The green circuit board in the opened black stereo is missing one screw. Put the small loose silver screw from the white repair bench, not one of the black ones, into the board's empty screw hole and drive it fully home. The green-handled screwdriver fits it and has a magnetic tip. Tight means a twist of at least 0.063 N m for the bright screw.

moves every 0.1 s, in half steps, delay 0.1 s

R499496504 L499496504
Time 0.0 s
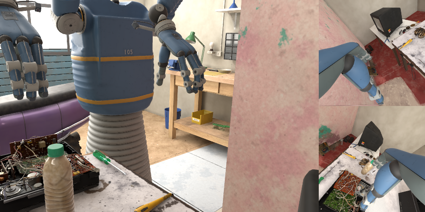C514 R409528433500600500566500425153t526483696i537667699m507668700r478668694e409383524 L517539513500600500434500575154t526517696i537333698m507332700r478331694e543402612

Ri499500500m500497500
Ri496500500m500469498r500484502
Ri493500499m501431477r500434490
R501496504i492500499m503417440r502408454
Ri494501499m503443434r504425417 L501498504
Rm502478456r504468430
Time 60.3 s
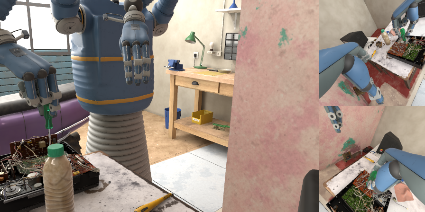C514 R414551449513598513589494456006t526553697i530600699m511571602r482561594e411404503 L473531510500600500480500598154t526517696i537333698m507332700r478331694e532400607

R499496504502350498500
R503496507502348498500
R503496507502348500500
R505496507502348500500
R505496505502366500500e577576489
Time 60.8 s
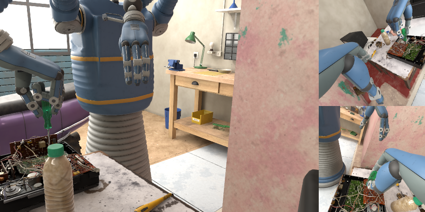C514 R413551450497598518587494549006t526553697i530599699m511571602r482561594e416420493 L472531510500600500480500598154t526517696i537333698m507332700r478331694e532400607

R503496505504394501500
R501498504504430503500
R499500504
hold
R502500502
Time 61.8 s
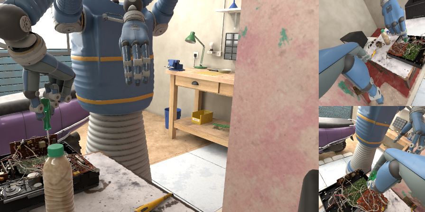C514 R413552450485598513535493593006t526553697i530599699m511571602r482561594e429429494 L473531510500600500480500598154t526517696i537333698m507332700r478331694e532400607

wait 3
R502494502
R502490502
hold
hold
R499494504500498498500
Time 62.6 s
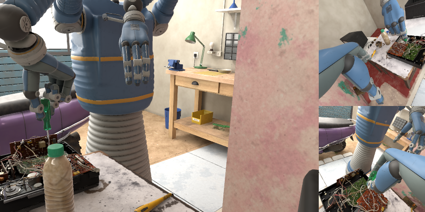C514 R413552450485598513536493593006t526553697i530599699m511571602r482561594e429429494 L472531510500600500480500598154t526517696i537333698m507332700r478331694e532400607

R499498504
R499502504
R500504502500500500500
R500504502
hold
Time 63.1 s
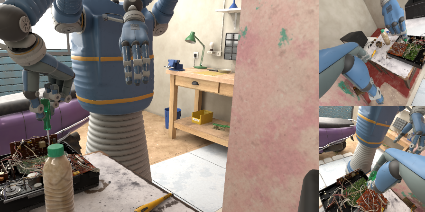C514 R413552450486598513535492593006t527553697i530599699m511571602r482561594e429430493 L472531510500600500480500598154t526517696i537333698m507332700r478331694e532400607

hold
R501494504
R499490504
R499488504
R498490502
R500494502
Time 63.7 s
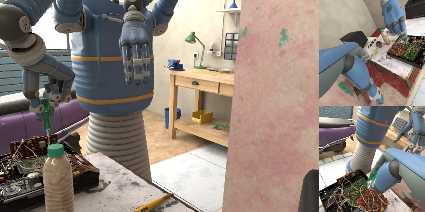C514 R413552449486598513535492593006t526553697i530599699m511571602r482561594e429430493 L472531510500600500480500598154t526517696i537333698m507332700r478331694e532400607

R499498504
R499504504
R499506504
hold
hold
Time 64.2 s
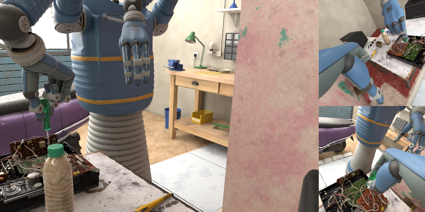C514 R412552449486598513535492593006t527553697i530599699m511571602r482561594e429430493 L472531510500600500480500598154t526517696i537333698m507332700r478331694e532400607

hold
R498502502498546500500e457508480
R496502501498592500500
R491502503498634500500
R489502504500652498500e398448490
R489500504498660498500e408430506
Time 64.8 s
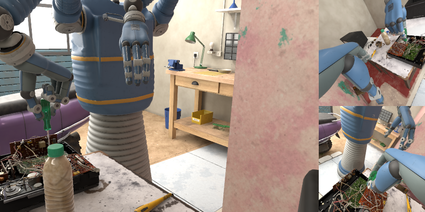C514 R413552449489598517563494577006t526554697i530599699m511571602r482561594e422428492 L473531510500600500480500598154t526517696i537333698m507332700r478331694e532400607

R491500505498662498500e423416523
R493500507498662498500e442410539
R492500509498660498500
R492500511498652500500
R492500513500644500500
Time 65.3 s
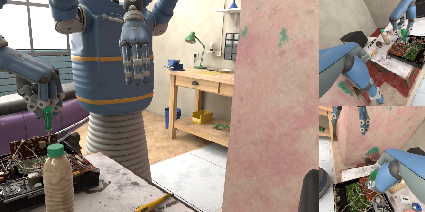C514 R413552450510598517599493486005t526554697i530599699m511571602r482561594e409411497 L473531510500600500480500598154t526517696i537333698m507332700r478331694e532400607

R492500513500632502500e508430560
R491500515500622502500e526442559
R493500515502614502500e557460557
R495500515502610502500
R497500516502608502500
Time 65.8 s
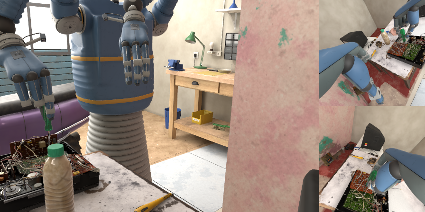C514 R413552449520598504554492416005t526554697i530600699m511571602r482561594e411397509 L472531510500600500480499598154t526517696i537333698m507332700r478331694e532400607

R500500514502608502500
R500496514500590502500
R498490514500560502500
R496486510499514504500
R495486503500466502500e442490473
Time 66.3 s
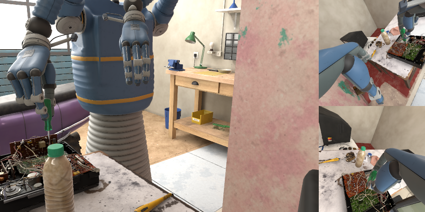C514 R413552450519598492493493400006t526554697i530600699m511571602r482561594e434395523 L473531510500600500480500598154t526517696i537333698m507332700r478331694e532400607

R496490499500428502500
R494492497500406500500
R496494497500398498500e339500423
R496494499500396498500e396528425
R496494501500392498500e450556424
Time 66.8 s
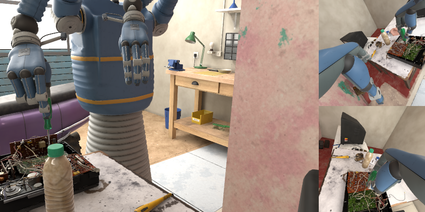C514 R413551450519598499530493405006t526553697i530600699m511571602r482561594e417393516 L472531509500600500480500598154t526517696i537333698m507332700r478331694e532400607

R498496502500384500500
R500498502500374500500
R498498502502364500500
R496498501502354500500
R496498501502346500500
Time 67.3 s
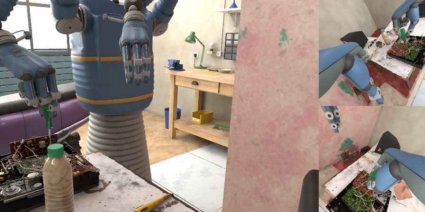C514 R414551449514598511587493452006t527553697i530600699m511571602r482561594e410403503 L473531510500600500480500598154t526517696i537333698m507332700r478331694e532400607

R498498502502342500500
R502496502502340500500
R501496504502342500500
R503496505502342500500
R505496505504348501500e590584494
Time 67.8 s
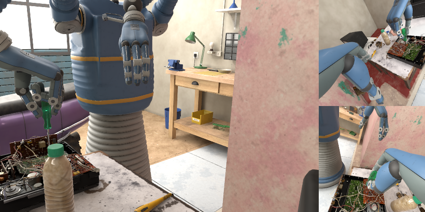C514 R413551449497598518587493549006t526553697i530600699m511571602r482561594e415420493 L472531509500600500480500598154t526517696i537333698m507332700r478331694e532400607

R506494503504386503500
hold
R502494502502470502500
hold
hold
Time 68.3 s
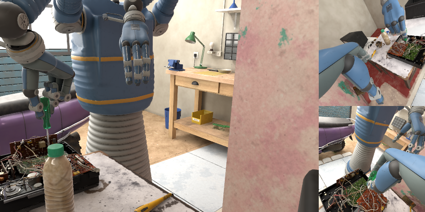C514 R413551449485598513536493593006t526553697i530600699m511571602r482561594e428428494 L473531510500600500480500598154t526517696i537333698m507332700r478331694e532400607

hold
R501498504500502500500
R501500506
R501502506
R501502506500500500500
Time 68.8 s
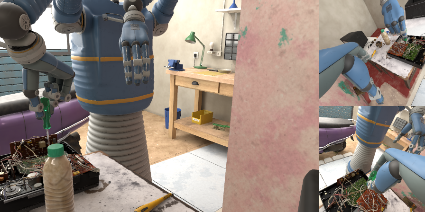C514 R413551449485598513535493593006t526553697i530600699m511571602r482561594e428429494 L473531510500600500480500598154t526517696i537333698m507332700r478331694e532400607

R501504504
R499506504
hold
hold
hold
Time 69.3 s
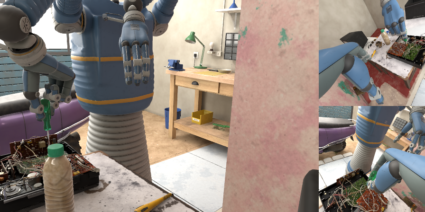C514 R413552450485598513535493593006t527553697i530599699m511571602r482561594e429430493 L472531510500600500480500598154t526517696i537333698m507332700r478331694e532400607

R498502502498546500500
R496502501498592500500
R492502501500634500500e403472477
R489502502500652498500e396450490
R489500502498660498500e406432506
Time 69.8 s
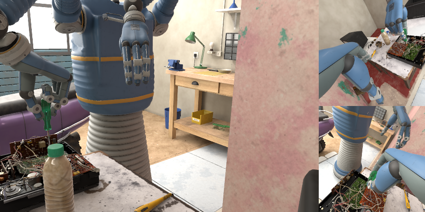C514 R413552450491598518570494571006t526554697i530599699m511571602r482561594e422427492 L472531510500600500480500598154t526517696i537333698m507332700r478331694e532400607

R491500503498662498500e422418525
R493500505498662498500
R493500507498660498500
R492500509498652500500
R490500510498644500500
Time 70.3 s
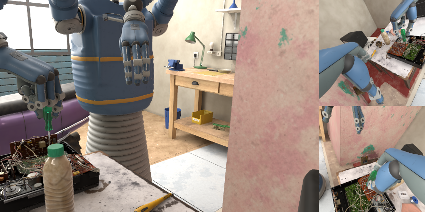C514 R413552449512598516597492476005t526554697i530600699m511571602r482561594e409411497 L473531510500600500480500598154t526517696i537333698m507332700r478331694e532400607

R490500512500632502500e506430560
R492500513500622502500e524442557
R493500515502614502500e555460554
R495500515502610502500e598478556
R495500515502608502500e635498562
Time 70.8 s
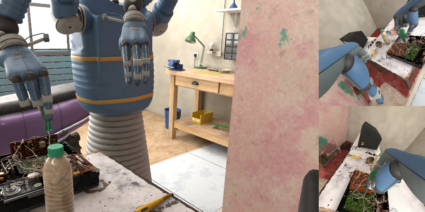C514 R413552449520598502547492412005t526554697i530600699m511571602r482561594e410397509 L472531510500600500480500598154t526517696i537333698m507332700r478331694e532400607

R497500516502608502500
R497496516500590502500
R498488514500562502500
R496486510500516502500
R495486503500466502500
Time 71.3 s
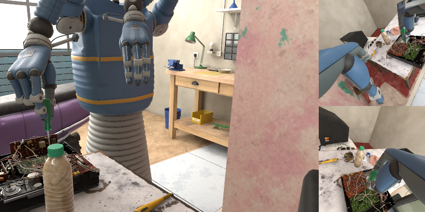C514 R413552450518598491491493401006t526553697i530600699m511571602r482561594e434396522 L473531510500600500480500598154t526517696i537333698m507332700r478331694e532400607

R496490499502428502500e371484439
R496494497500406500500e337488424
R498494498500398498500e341502425
R498494500500396498500e397530427
R498494500498392498500e450556426
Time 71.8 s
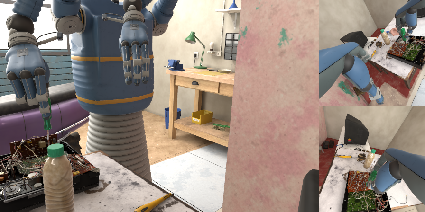C514 R413551449519598500536493407006t526553697i530600699m511571602r482561594e417393515 L472531509500600500480500598154t526517696i537333698m507332700r478331694e532400607

R500496502500386500500
R501498504500378500500
R499498504502366500500
R497498504502356498500
R498496502502348498500
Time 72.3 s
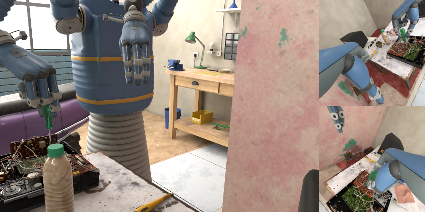C514 R413551449513598513591493458006t527553697i530600699m511571602r482561594e410403504 L473531510500600500480500598154t526517696i537333698m507332700r478331694e532400607

R499498504502344500500
R501496504502342500500
R503496505502340500500
R503496505502340500500
R505496507502346500500e591584490
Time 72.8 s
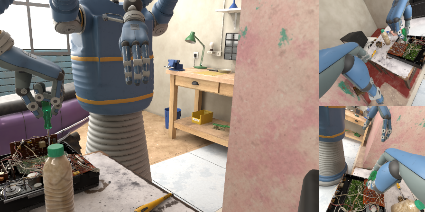C514 R413551450496598518583493555006t527553697i530600699m511571602r482561594e415420493 L472531510500600500480500598154t526517696i537333698m507332700r478331694e532400607

R505496505502382502500
R503494505502428502500
R502494502
hold
hold
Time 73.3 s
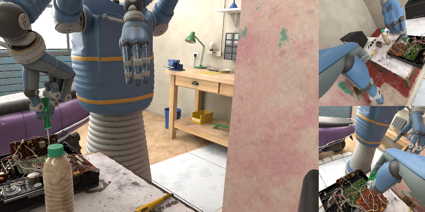C514 R413551450486598513536493593006t527553697i530600699m511571602r482561594e428428494 L473531510500600500480500598154t526517696i537333698m507332700r478331694e532400607

hold
R501498504
R501498506
R499500506
R499502506
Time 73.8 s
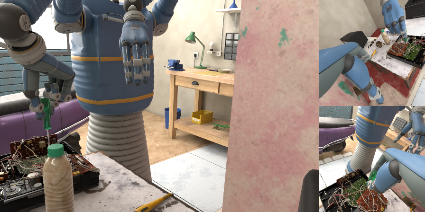C514 R413551450486598513535493593006t527553697i530600699m511571602r482561594e428429494 L473531510500600500480500598154t526517696i537333698m507332700r478331694e532400607

R499504504
R499506504
hold
hold
hold
R497502504500544500500
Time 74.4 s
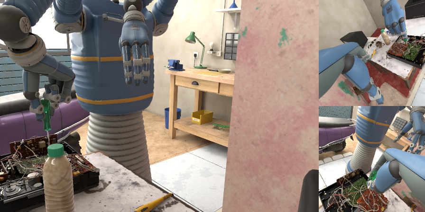C514 R413552450486598513535493593006t527553697i530600699m511571602r482561594e428429493 L472531510500600500480500598154t526517696i537333698m507332700r478331694e532400607

R496502501500590500500e427496475
R492502501500634500500
R492502501498654498500
R491502503498660498500
R493502503498662498500e423418523
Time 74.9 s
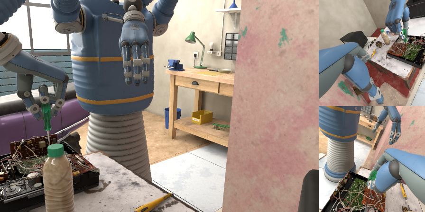C514 R413553450495598519583494555005t526554697i530599699m511571602r482561594e418425492 L472531510500600500480500598154t526517696i537333698m507332700r478331694e532400607

R493500505498662498500
R493500505498660498500
R490500508498652500500
R492500511500644500500
R490500512500632502500e506432560
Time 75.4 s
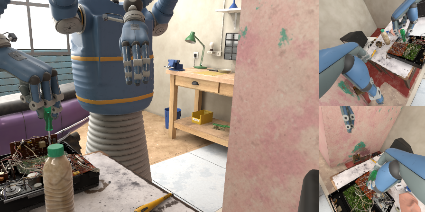C514 R414553449515598513590492458005t526554697i530600699m511571602r482561594e408407499 L472531510500600500480500598154t526517696i537333698m507332700r478331694e532400607

R492500513500620502500e522444557
R494500513500612502500e551460554
R495500515502606502500e592480553
R496502513502606502500e632498558
R498500514502606502500e660512569
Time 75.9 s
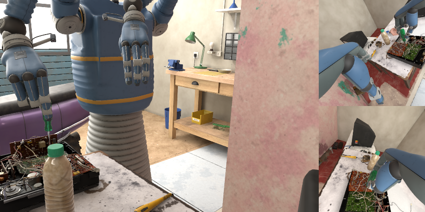C514 R413553449521598500536492407006t526554697i530600699m511571602r482561594e413395511 L472531510500600500480500598154t526517696i537333698m507332700r478331694e532400607

R498498514500592502500
R498490514500564502500
R498486510500522502500
R497486504500472502500
R498490500500434502500
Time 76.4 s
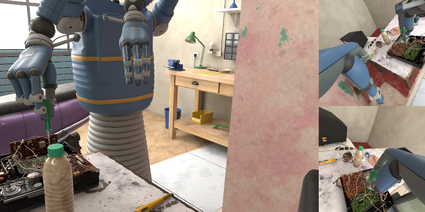C514 R413552450518598491491493401006t526553697i530600699m511571602r482561594e435396523 L473531510500600500480500598154t526517696i537333698m507332700r478331694e532400607

R496492497500410500500e340488429
R498494498500400498500e334498426
R498494500500396498500e385524429
R500494500500392498500e454556427
R500494502500384500500e494580422
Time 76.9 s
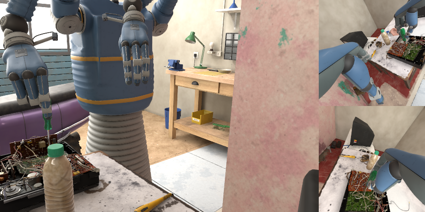C514 R413551449519598502546493411006t526553697i530600699m511571602r482561594e413393514 L472531510500600500480500598154t526517696i537333698m507332700r478331694e532400607

R499498504500374500500
R499498506502362500500
R497498506502352498500
R497498504502346498500
R497498504502342500500
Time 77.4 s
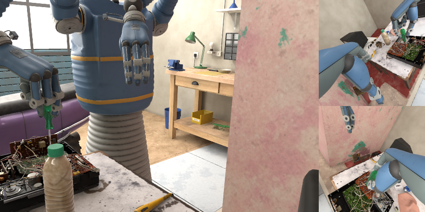C514 R414551450511598515597493477006t527553697i530600699m511571602r482561594e411407501 L472531510500600500480500598154t526517696i537333698m507332700r478331694e532400607

R499496504502342500500
R501496504502340502500
R505496507502340500500e593608478
R505496507502346500500
R505496505504382501500
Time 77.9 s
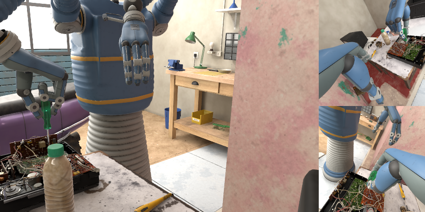C514 R412551450493598516570493571006t527553697i530599699m511571602r482561594e420424493 L473531510500600500480500598154t526517696i537333698m507332700r478331694e532400607

R505494505504428503500
R502494502
hold
hold
hold
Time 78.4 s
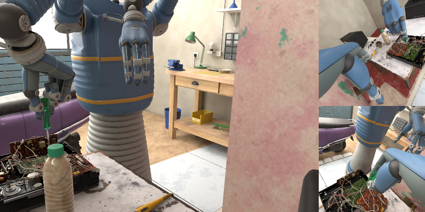C514 R412551450485598513535493593006t527553697i530599699m511571602r482561594e432430494 L472531510500600500480500598154t526517696i537333698m507332700r478331694e532400607

R502498502
R504500503
hold
R501502504
R499504504
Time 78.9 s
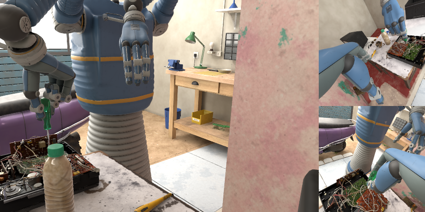C514 R413552450485598514535492593006t527553697i530599699m511571602r482561594e432431494 L473531510500600500480500598154t526517696i537333698m507332700r478331694e532400607

R499506504
hold
hold
hold
R500502502498542500500
R496504501498584500500e430496471
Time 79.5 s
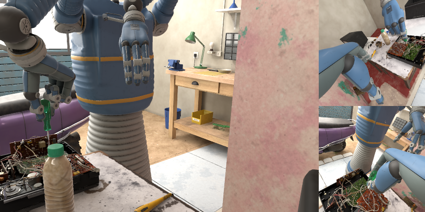C514 R413553450485598513536493593006t527553697i530599699m511571602r482561594e432432494 L472531510500600500480500598154t526517696i537333698m507332700r478331694e532400607

R492504501498622500500
R490504500498640498500
R489504502498646498500
R491502503498648498500
R493502505498648498500e443424524
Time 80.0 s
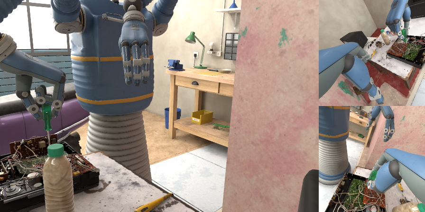C514 R413553450498598520590493543005t526554697i530599699m511571602r482561594e420425492 L472531510500600500480500598154t526517696i537333698m507332700r478331694e532400607

R491502506498650498500
R490502508498650500500
R490502510500642500500
R490502510500606502500
R490502510500564502500
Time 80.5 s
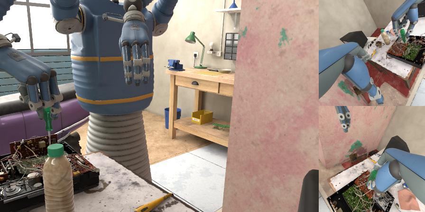C514 R413553449516598513587492452006t526554697i530599699m511571602r482561594e413408500 L472531510500600500480500598154t526517696i537333698m507332700r478331694e532400607

hold
hold
hold
hold
R501502508500532500500
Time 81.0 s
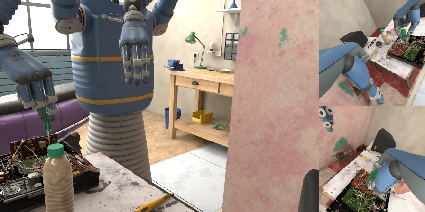C514 R412553449517598509577492436006t526554697i530599699m511571602r482561594e413404504 L472531510500600500480500598154t526517696i537333698m507332700r478331694e532400607

R499500508500564500500e501470527
R498500510500582500500e503458539
R496500511502566502500e501466531
R496500511502540502500e503484517
hold
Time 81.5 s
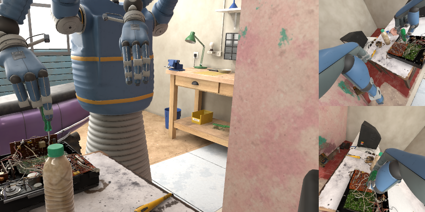C514 R412553450520598503550492414006t526554697i530599699m511571602r482561594e413398509 L473531510500600500480500598154t526517696i537333698m507332700r478331694e532400607

hold
hold
hold
R501500508500532500500
R500500510500562500500
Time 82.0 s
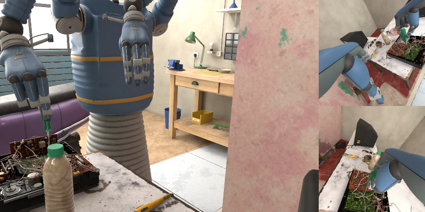C514 R412553450519598502546493411006t526554697i530599699m511571602r482561594e414396511 L472531510500600500480500598154t526517696i537333698m507332700r478331694e532400607

R500500512500582500500e616508545
R500500512500568502500e605514539
Re573516523
hold
hold
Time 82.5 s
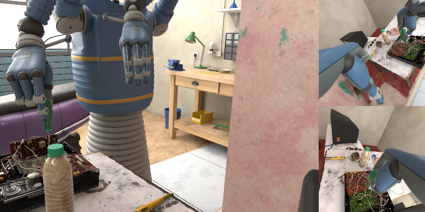C514 R413553450519598494509493401006t525554697i530599699m511571602r482561594e428396517 L473531510500600500480500598154t526517696i537333698m507332700r478331694e532400607

hold
hold
R501502506500534500500
R501502508500566500500
R502502511500586502500
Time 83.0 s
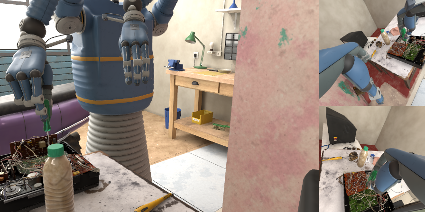C514 R412553449519598493502493400006t525554697i530599699m511571602r482561594e430396519 L472531510500600500480500598154t526517696i537333698m507332700r478331694e532400607

R504502513500570502500
hold
hold
hold
R495502503
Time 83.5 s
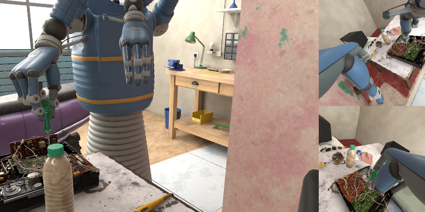C514 R412553450515598487467493406005t525554697i530599699m511571602r482561594e448399530 L473531510500600500480500598154t526517696i537333698m507332700r478331694e532400607

hold
R501502504502508500500
R501500506502534500500
R503500507500552500500
R503500509500548502500
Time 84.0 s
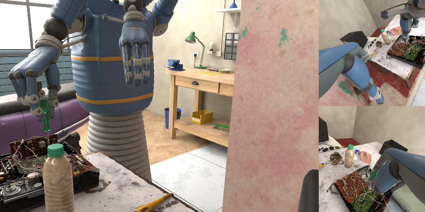C514 R412553450515598487461493408005t524554697i530599699m511571602r482561594e449399531 L472531510500600500480500598154t526517696i537333698m507332700r478331694e532400607

R505500509500532502500
hold
hold
hold
hold
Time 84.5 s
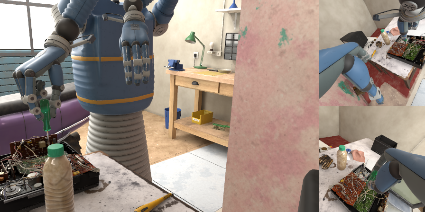C514 R412553450511598484445493417006t525554697i530599699m511571602r482561594e459403539 L472531510500600500480500598154t526517696i537333698m507332700r478331694e531400607

R501494504
R501486504500494500500
R498486502500468500500e452480463
R496486499500434500500
R494490499500408500500
